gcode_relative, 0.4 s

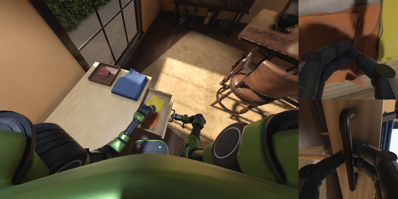R 394 -215 724, 33 91 -25, 9 24 97, 0, tips 0 -4 142, 12 1 143, -12 1 143. L 411 -18 734, 3 -3 -100, 70 -72 4, 0, tips 0 5 147, 12 -5 147, -12 -4 148. Base. Head 0 62. Camera 97 -1 1625, 47 0 -88, 0 -100 0

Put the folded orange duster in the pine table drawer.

T2 G91 G1 X10.3 Y-5.8 Z-0.9
